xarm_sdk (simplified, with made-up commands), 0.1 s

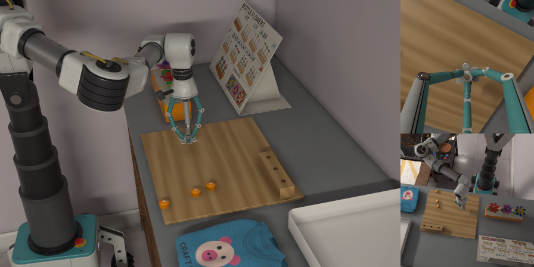R 498 -155 856, 0 0 -100, 0 100 0, 16, tips 0 -14 199, 12 6 199, -13 8 199. Base. Camera 401 -1555 1709, 8 85 -52, 99 -13 -5
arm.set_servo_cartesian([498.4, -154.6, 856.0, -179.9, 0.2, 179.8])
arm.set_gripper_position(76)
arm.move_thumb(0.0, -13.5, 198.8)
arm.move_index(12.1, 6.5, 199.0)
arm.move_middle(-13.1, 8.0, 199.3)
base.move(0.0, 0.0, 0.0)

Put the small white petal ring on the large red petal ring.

arm.set_servo_cartesian([494.4, -114.6, 906.8, -179.8, 0.0, 179.9])
arm.set_gripper_position(5)
arm.move_thumb(0.0, -4.4, 195.8)
arm.move_index(-1.9, -0.3, 194.0)
arm.move_middle(0.9, 0.0, 193.5)
base.move(0.0, -0.2, 0.0)
